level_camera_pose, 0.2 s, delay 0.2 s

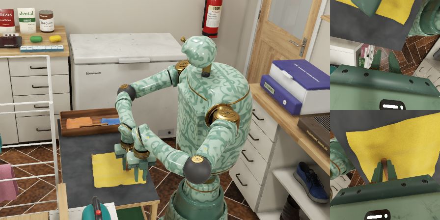R -81 1100 1363, -1 100 3, -96 0 -27, 14. L -15 1019 1198, 1 100 1, 96 -1 28, 22. Base. Camera 1132, 4 50 87, 100 -8 0
R480775591499600503404500473014 L496755550501600501596499528022 B500500500

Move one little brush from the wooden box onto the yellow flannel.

R480778590499600503404500473000
